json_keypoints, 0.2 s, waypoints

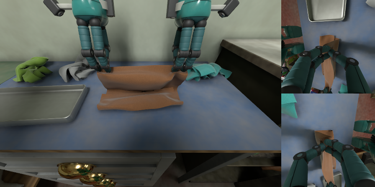R 421 -98 925, -24 -1 -97, -97 0 24, 0, tips 0 -14 143, 12 -2 144, -12 -3 144. L 421 95 927, -23 0 -97, 97 0 -23, 0, tips 0 9 145, 12 -3 143, -12 -1 147. Base. Head 0 43. Camera 191 0 1049, 73 0 -68, 0 -100 0
{"right": {"points": [449.8, -97.6, 1041.4, 431.1, -98.2, 922.5, 411.7, -98.2, 927.2], "thumb": [0.0, -14.5, 143.2], "index": [11.5, -2.2, 143.9], "middle": [-11.5, -2.6, 144.4]}, "left": {"points": [448.5, 95.3, 1043.5, 431.0, 94.9, 924.4, 411.5, 94.9, 928.9], "thumb": [0.0, 8.5, 145.0], "index": [11.5, -2.8, 143.0], "middle": [-11.5, -0.8, 146.6]}, "base": [0.0, 0.0, 0.000], "head": [0.003, 0.749]}

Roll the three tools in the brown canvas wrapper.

{"right": {"points": [435.4, -97.6, 1039.0, 412.8, -98.2, 920.7, 393.5, -98.2, 926.1], "thumb": [0.0, 0.7, 136.1], "index": [11.5, -12.6, 138.2], "middle": [-11.5, -14.3, 138.1]}, "left": {"points": [433.1, 95.2, 1040.6, 411.6, 94.9, 922.1, 392.3, 94.8, 927.3], "thumb": [0.0, -11.0, 134.3], "index": [11.5, 4.6, 139.2], "middle": [-11.5, 16.8, 137.2]}}
